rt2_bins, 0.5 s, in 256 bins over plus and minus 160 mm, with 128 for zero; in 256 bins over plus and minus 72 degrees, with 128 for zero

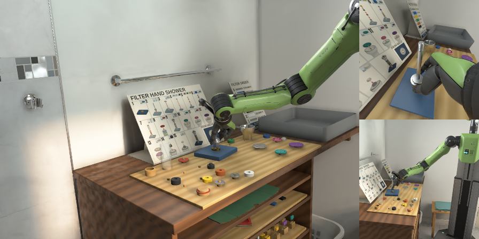R 360 -603 71, 22 -42 -88, -89 -46 -1, 21, tips 14 22 124, 15 72 125, 6 44 63, -10 42 56. Base. Camera 914 514 427, -33 -92 -21, -93 35 -6

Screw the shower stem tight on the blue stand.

0 129 129 128 133 130 106 240 128 128 128 128 128 128 128 128 128 128 128 128 128 128 128
